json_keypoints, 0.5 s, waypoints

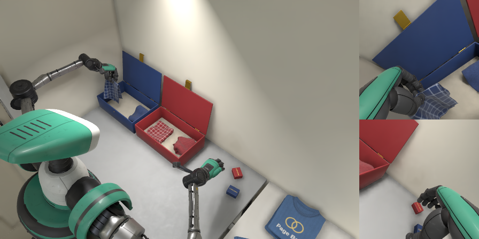R 521 -281 142, 27 3 -96, 96 8 27, 70, tips 15 4 124, 21 89 126, 4 89 125, -12 90 121, -27 92 108. L 590 487 206, 4 0 -100, -100 2 -4, 0, tips 16 -44 121, 21 -57 125, 4 -56 125, -13 -52 122, -27 -54 109. Base. Camera -59 -652 1205, 50 47 -73, 68 -73 -1
{"right": {"points": [488.5, -283.8, 257.8, 478.2, -284.5, 130.1, 564.2, -277.0, 154.7], "thumb": [14.9, 4.1, 124.1], "index": [20.8, 88.7, 125.7], "middle": [4.1, 89.0, 125.4], "ring": [-12.2, 90.1, 121.4], "little": [-27.4, 91.8, 108.3]}, "left": {"points": [585.3, 486.7, 326.1, 580.0, 487.2, 205.8, 600.0, 486.9, 206.6], "thumb": [15.8, -43.9, 121.3], "index": [21.5, -57.3, 125.2], "middle": [3.9, -55.9, 124.6], "ring": [-12.7, -51.9, 121.6], "little": [-27.3, -53.9, 109.5]}, "base": [0.0, 0.0, 0.000]}

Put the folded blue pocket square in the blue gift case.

{"right": {"points": [488.8, -284.0, 257.7, 478.5, -284.6, 130.0, 564.4, -277.1, 154.5], "thumb": [14.9, 4.2, 124.1], "index": [20.8, 88.8, 125.7], "middle": [4.2, 88.4, 125.3], "ring": [-12.1, 89.5, 121.9], "little": [-27.3, 91.9, 108.3]}, "left": {"points": [578.9, 487.3, 275.5, 557.4, 488.5, 157.0, 577.3, 488.1, 155.1], "thumb": [17.8, -57.3, 115.4], "index": [20.4, -45.3, 120.5], "middle": [4.5, -51.7, 122.5], "ring": [-12.7, -52.7, 121.6]}, "base": [0.3, 0.0, 0.000]}
